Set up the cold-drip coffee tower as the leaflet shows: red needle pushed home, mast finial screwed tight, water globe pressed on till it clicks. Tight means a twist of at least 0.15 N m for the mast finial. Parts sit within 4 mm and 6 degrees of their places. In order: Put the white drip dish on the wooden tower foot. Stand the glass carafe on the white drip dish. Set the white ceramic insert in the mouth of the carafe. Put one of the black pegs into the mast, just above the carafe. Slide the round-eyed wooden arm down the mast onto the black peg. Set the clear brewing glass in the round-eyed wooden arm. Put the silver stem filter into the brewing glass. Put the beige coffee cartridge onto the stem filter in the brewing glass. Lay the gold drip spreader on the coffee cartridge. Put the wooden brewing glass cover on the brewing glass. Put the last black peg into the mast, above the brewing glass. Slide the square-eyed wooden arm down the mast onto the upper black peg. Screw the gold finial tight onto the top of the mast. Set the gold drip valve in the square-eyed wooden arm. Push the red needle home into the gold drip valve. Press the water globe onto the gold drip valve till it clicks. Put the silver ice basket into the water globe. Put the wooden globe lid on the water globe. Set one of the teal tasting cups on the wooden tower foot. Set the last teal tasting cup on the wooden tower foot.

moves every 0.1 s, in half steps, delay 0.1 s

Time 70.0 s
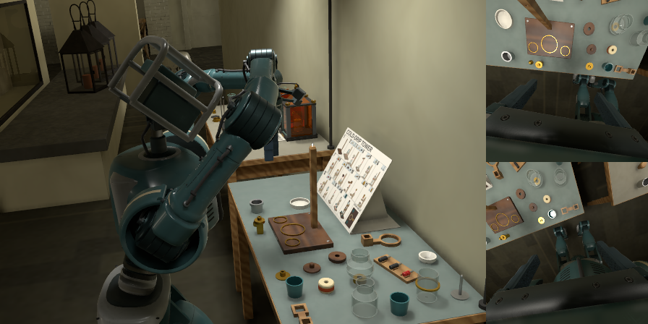C521 R510604542500600501504501400110e502563468 L516630624501600500504500400110e450583658

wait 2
L500500503
L499498507499498499500
L496498510497498497500
L496498513496498496500e484512507
L496500516494496497500e482512507
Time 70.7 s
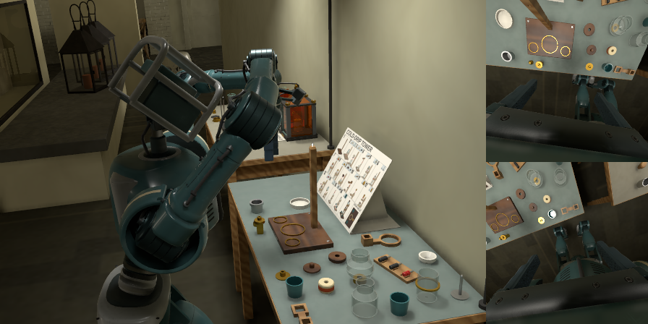C521 R510604542500600501504501400110e502563468 L516630625502600499505499400110e449584659

L496498518493496496500e479518510
L494500520493496496500e477524511
L493502521492496494500e476528513
L493502521490496493500e477534514
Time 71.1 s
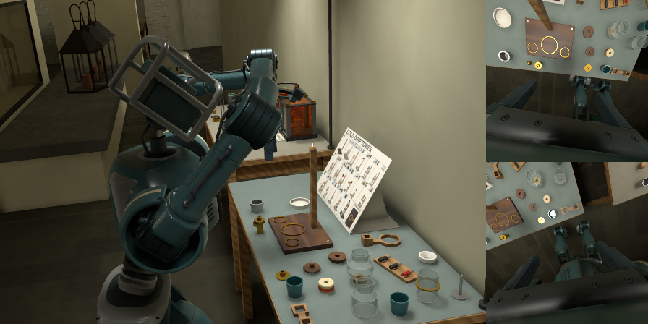C521 R510604542500600501504501400110e502563468 L515630629505600494507493400110e444588661

L496504518490498493500e481540515
L497508517489500494500e486544514
L498510513489500494500e489546514
L500510508487502493500
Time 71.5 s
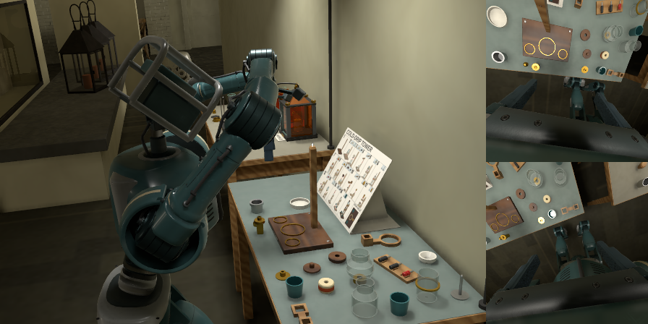C521 R510604542500600501504501400110e502563468 L514631633510598486508485402110e440597665

L504510504487506493500e498548513
L509512497487508493500e506550511
L513512490487510493500e514554511
L517510486490512493500e521550510
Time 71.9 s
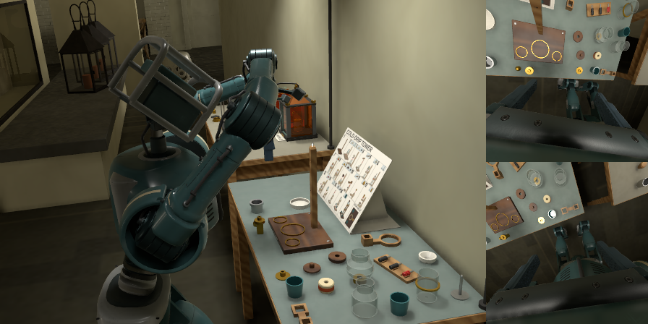C521 R510604542500600501504501400110e502563468 L515633634515596476504475403110e440608667

L519508482492516491500e531544509
L521506476493518493500e535540505
L524502470494520491500e542530503
L526500466496520493500e545528500
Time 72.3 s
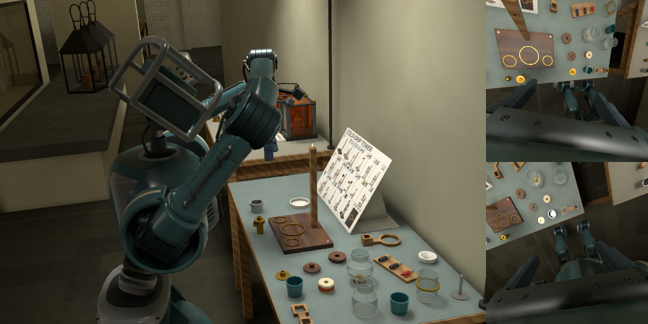C521 R510604542500600501504501400110e502563468 L519634630518593467491468406110e446618669

Re501498499 L526494463499522493500e551518498
Re501502499 L527490462503522492500e552508496
Re499502499 L527484462506522492500e552500493
L524484462507522493500e552496491
